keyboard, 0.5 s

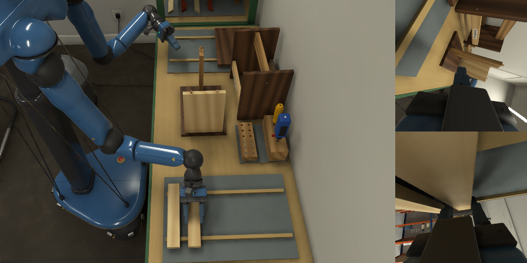R -11 1239 515, 2 71 -71, 100 0 3, 45. L -98 1134 1344, 61 35 -72, 22 -94 -27, 0. Base. Camera 1278, 0 80 59, 100 0 0

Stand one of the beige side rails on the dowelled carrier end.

R> d4 r33 w5 l1 x10
